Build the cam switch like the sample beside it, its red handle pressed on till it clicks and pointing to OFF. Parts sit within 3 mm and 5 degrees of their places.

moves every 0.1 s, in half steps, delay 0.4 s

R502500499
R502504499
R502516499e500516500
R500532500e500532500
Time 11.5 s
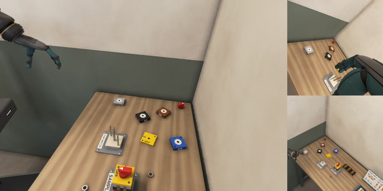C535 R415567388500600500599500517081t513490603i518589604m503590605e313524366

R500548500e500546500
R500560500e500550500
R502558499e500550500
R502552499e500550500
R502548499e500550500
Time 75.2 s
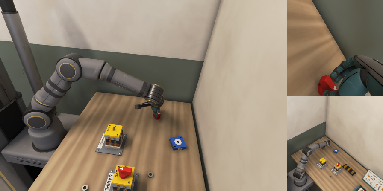C535 R526634405515599499508499600029t512519604i517560605m503560605e442566385

hold
hold
hold
R500502500t500507500i500495500m501495500
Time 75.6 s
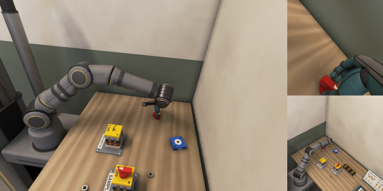C535 R526633405501600499507500600029t513518605i518560605m503560605e450573385

R500504500501498502500
R501508502501496502500t500507500i500495500m500494500
R500508500t500502500i500499500m500499500
R500506500t500507498i500495499m500497499
Rt500501500i500498500m500497500
Rt500506498i500496499m500497499
Rt501512496i499493498m500496499
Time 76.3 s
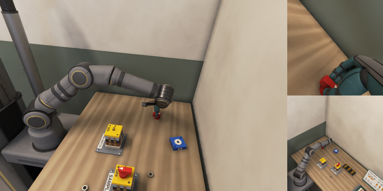C535 R526634405500600500506500600018t513524605i518555605m504556606e451574385

Rt502516495i499491497m500496498
Rt502514495m500496498
Rt502516494i500489496m500494498
Rt502516493m500494497
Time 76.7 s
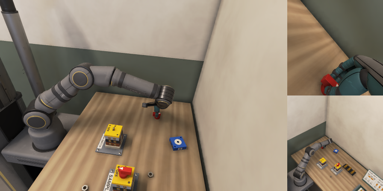C535 R526635405500600500506500600013t513527604i518553605m504553605e451574385

Rt502518493i500487495m500493497
hold
hold
R499482498
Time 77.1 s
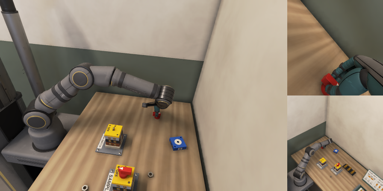C535 R526635405500600500506500600009t513530604i517552605m503552605e451574385

R496464495500504500500
R486448486500528500500
R473444474500554500500
R463450465502576499500
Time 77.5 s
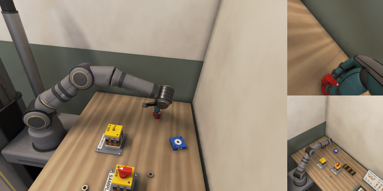C535 R526635405500600500506500600009t513530604i518552605m503552605e451574385

R458460458500588500500
R455470455500592500500
R455472455500594500500
R453472456500592500500
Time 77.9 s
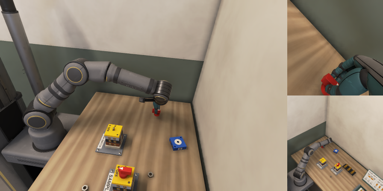C535 R524627403500600500520500598009t513530604i518552605m503552605e445568385

R456472457500592500500
R456472457500592500500
R456472459500594500500
R456470459500594500500
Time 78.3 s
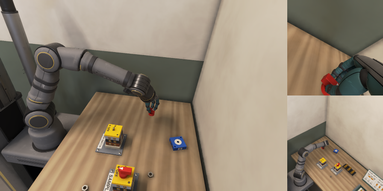C535 R516621396500600500569500572009t513530604i518552605m503552605e425556383

R458470456500594500500
R459472454498594501500
R459474454498596501500
R459476454498596501500
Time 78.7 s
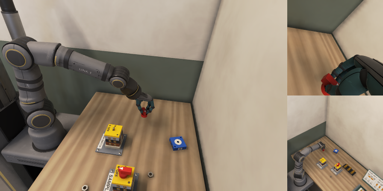C535 R508616388500600500597500523009t513530604i518552605m503552605e407551376

R457478454498596501500
R455484455498596501500
R454488453499596503500
R454494453501596502500
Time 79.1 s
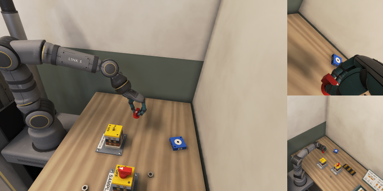C535 R500612381500600500594500467009t513530604i518552605m503552605e398551374

R453500451501594502500
R455504455499592503500t501518493
R456508459499584503500
R466508466499568503500
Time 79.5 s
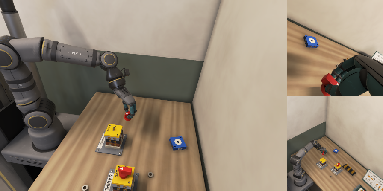C535 R493608374501600500566499425009t513530604i518552605m503552605e397551376

R475506475501548502500
R486502486501528502500
hold
R499500498
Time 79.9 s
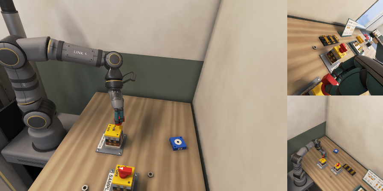C535 R484608365501600500509500400009t513530604i518552605m503552605e402551378

hold
hold
R502502499
R502506499498500501500
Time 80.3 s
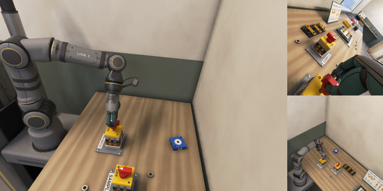C535 R480609362500600500486500401009t513530604i518551605m503552605e404551378

R501512502
R501514502496498500500
R501514502
R502514499
R502512499
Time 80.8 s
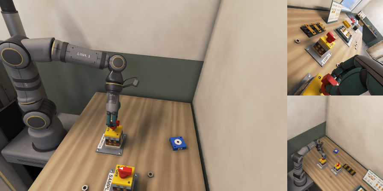C535 R480610362500600500486500401009t513530604i518551605m503552605e405551378

R501514497
R501512497
hold
hold
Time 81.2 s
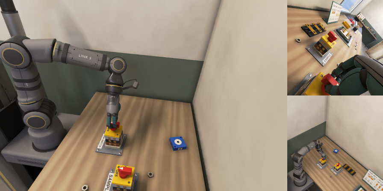C535 R481612363500600498487498401009t513530604i518551605m503552605e405551378

R502504499
R502506499
R502510499
R502514499
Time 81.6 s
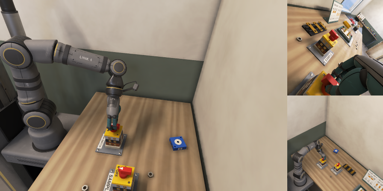C535 R481614363500600498487498401009t513530604i518551605m503552604e405551378

R500518500
R499520498
R499522498
R501524497
R501526497
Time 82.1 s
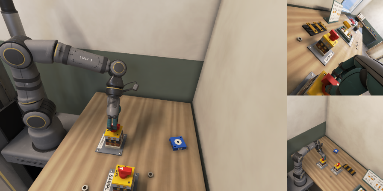C535 R481615363501600498487498401008t512530604i518551604m503552604e406551378

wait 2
R501518497
R499510498
R499502498
R499494498
